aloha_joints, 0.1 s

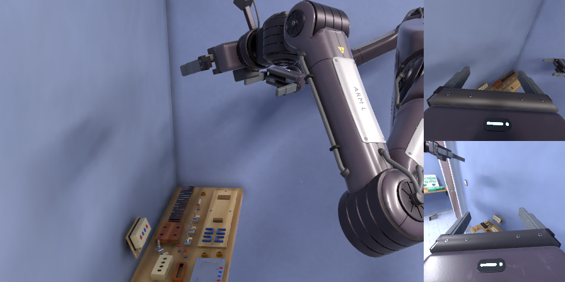R joints 27 100 -50 115 18 44 -103, 483 -257 1291, 47 88 -7, 88 -45 13, 110. L joints 23 66 22 139 -67 -4 -70, 470 191 1430, 80 -52 -29, -54 -84 4, 110. Torso joints 898. Base. Camera 131 1099 1592, 34 -89 -31, -94 -34 -3
[0.400, 1.159, 0.378, 2.418, -1.169, -0.064, -1.225, 1.00, 0.465, 1.740, -0.877, 2.001, 0.307, 0.763, -1.806, 1.00, 0.898, 0.000, 0.000, 0.000]

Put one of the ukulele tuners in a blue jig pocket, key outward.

[0.406, 1.163, 0.385, 2.432, -1.175, -0.061, -1.206, 1.00, 0.466, 1.757, -0.892, 2.007, 0.334, 0.769, -1.797, 1.00, 0.898, 0.040, 0.028, 0.095]
